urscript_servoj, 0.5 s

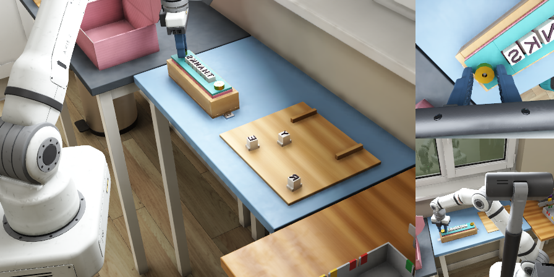R joints -61 42 82 -1 56 -111, 361 548 81, 1 0 -100, -13 -99 0, 31. Torso joints 434. Camera 398 -949 877, 0 81 -59, 99 -7 -9
servoj([-1.0715, 0.7286, 1.4293, -0.0115, 0.9746, -1.9357])
rq_move(182)
set_torso([0.434])

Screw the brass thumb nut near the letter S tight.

servoj([-1.0706, 0.7335, 1.4200, -0.0092, 0.9852, -2.4823])
rq_move(217)
